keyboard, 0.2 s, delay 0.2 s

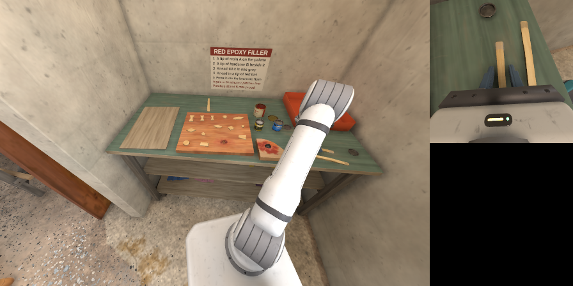R 590 608 536, 64 75 -19, -28 0 -96, 33. Base. Camera 627, 0 73 68, 100 0 0

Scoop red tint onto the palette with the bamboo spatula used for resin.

> r2 x3
